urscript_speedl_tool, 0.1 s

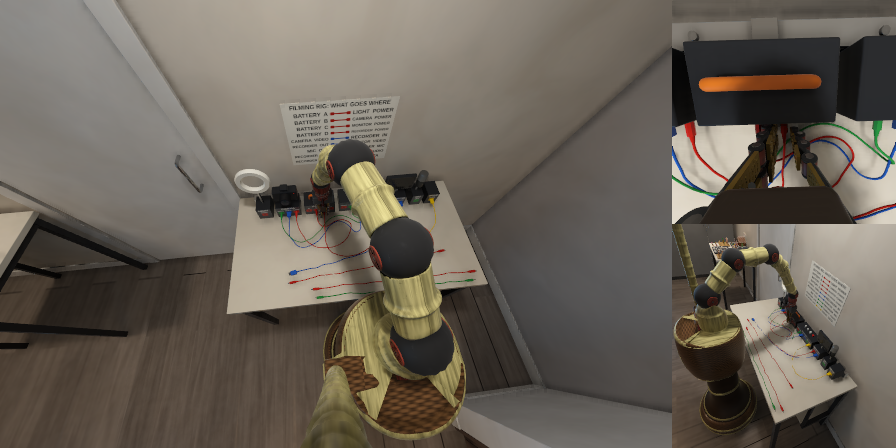R -59 998 613, 1 100 3, 99 -1 12, 20. Base. Head -6 61. Camera 1051, 0 88 48, 100 0 0

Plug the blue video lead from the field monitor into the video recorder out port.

speedl(in_tool([-0.020, 0.002, -0.026, 0.00, 0.00, 0.00]), a=5)
rq_move(217)
set_base([0.000, 0.000, 0.00])
set_head([0.00, 0.00])
